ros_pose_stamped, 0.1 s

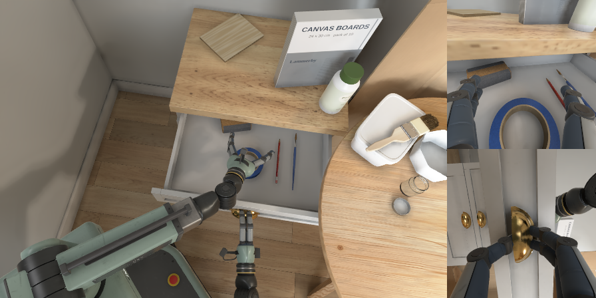R 534 53 23, 60 80 1, -1 -1 100, 11, tips 0 -11 143, 12 17 146, -12 16 144. L 690 224 76, 80 44 -41, 49 -87 3, 126, tips 0 75 145, 12 -74 147, -12 -74 147. Camera 344 -28 1006, 26 29 -92, 80 -60 4
right_pose: {position: {x: 0.5339, y: 0.0528, z: 0.0235}, orientation: {x: 0.222, y: 0.666, z: 0.676, w: 0.225}}
right_gripper: {position: 0.0110}
right_thumb: {thumb_x: 0.0000, thumb_y: -0.0113, thumb_z: 0.1433}
right_index: {index_x: 0.0115, index_y: 0.0172, index_z: 0.1464}
right_middle: {middle_x: -0.0115, middle_y: 0.0164, middle_z: 0.1441}
left_pose: {position: {x: 0.6902, y: 0.2239, z: 0.0758}, orientation: {x: -0.810, y: -0.224, z: -0.527, w: 0.125}}
left_gripper: {position: 0.1261}
left_thumb: {thumb_x: 0.0000, thumb_y: 0.0751, thumb_z: 0.1455}
left_index: {index_x: 0.0115, index_y: -0.0741, index_z: 0.1465}
left_middle: {middle_x: -0.0115, middle_y: -0.0741, middle_z: 0.1465}

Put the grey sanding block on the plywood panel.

right_pose: {position: {x: 0.5336, y: 0.0528, z: 0.0227}, orientation: {x: 0.218, y: 0.673, z: 0.672, w: 0.218}}
right_gripper: {position: 0.0000}
right_thumb: {thumb_x: 0.0000, thumb_y: 0.0079, thumb_z: 0.1323}
right_index: {index_x: 0.0115, index_y: -0.0038, index_z: 0.1364}
right_middle: {middle_x: -0.0115, middle_y: 0.0045, middle_z: 0.1429}
left_pose: {position: {x: 0.6845, y: 0.2416, z: 0.0688}, orientation: {x: -0.794, y: -0.345, z: -0.462, w: 0.192}}
left_thumb: {thumb_x: 0.0000, thumb_y: 0.0752, thumb_z: 0.1454}
